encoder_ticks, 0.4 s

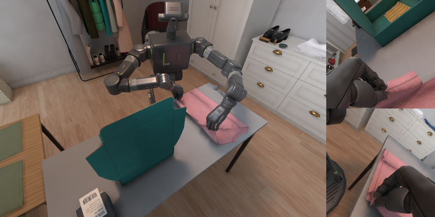R joints 85 42 -83 124 100 -61 -31, 316 -33 45, -4 2 -100, -31 95 3, 0, tips 12 43 125, 21 55 126, 3 55 126, -13 47 122, -27 49 109. L joints 92 19 -70 53 98 -70 -37, 657 59 102, -2 -3 -100, -38 92 -2, 0, tips 13 -40 125, 19 -52 126, 4 -50 125, -13 -47 122, -28 -49 109. Torso joints 188. Base. Camera 1125 -310 782, -69 16 -71, 24 97 -1
3014,2520,1105,3462,3191,1357,1700,0,12,43,125,21,55,126,3,55,126,-13,47,122,-27,49,109,3097,2260,1247,2654,3162,1255,1625,0,13,-40,125,19,-52,126,4,-50,125,-13,-47,122,-28,-49,109,188,0,0,2048

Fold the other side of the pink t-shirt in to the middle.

3026,2482,1102,3464,3172,1356,1743,0,17,70,114,20,41,121,4,46,122,-13,48,122,-27,50,109,3099,2367,1253,2758,3188,1225,1636,0,18,-65,115,20,-37,120,5,-45,123,-13,-48,122,-28,-49,109,189,0,0,2048
